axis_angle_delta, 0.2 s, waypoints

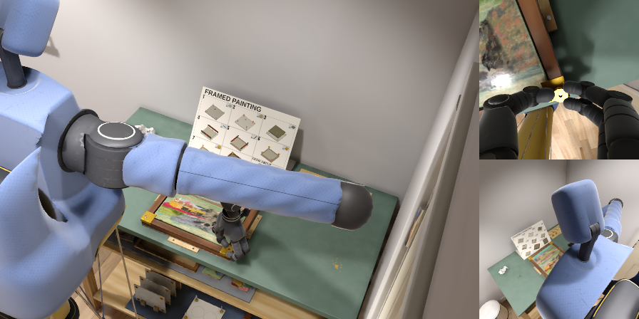R 378 -415 47, 0 0 -100, -38 -93 0, 13, tips 0 -19 158, 15 15 159, -15 18 160. Base. Camera -646 -862 1571, 66 28 -70, 43 -90 5

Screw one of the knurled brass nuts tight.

rotation: -0.01 0.02 -1.00 25.0; gripper: 0.0; thumb: 0.0 0.6 -0.2; index: 0.0 -0.5 -0.2; middle: 0.0 -0.8 -0.3
base: 0.0 0.0 0.0
